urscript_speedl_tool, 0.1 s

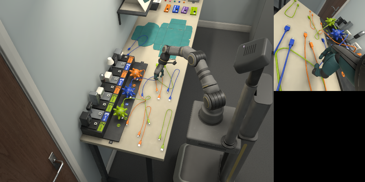R 63 1456 1324, 6 100 -7, -78 0 -63, 10, tips 14 23 91, 14 55 91, 5 36 62. Base. Camera 1491, -5 77 64, 100 7 0

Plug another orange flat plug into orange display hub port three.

speedl(in_tool([-0.009, -0.003, 0.135, -0.01, 0.00, 0.08]), a=5)
rq_move(223)
set_thumb([0.000, 0.000, 0.000])
set_index([0.000, 0.000, 0.000])
set_middle([0.000, 0.000, 0.000])
set_base([0.000, 0.000, 0.00])
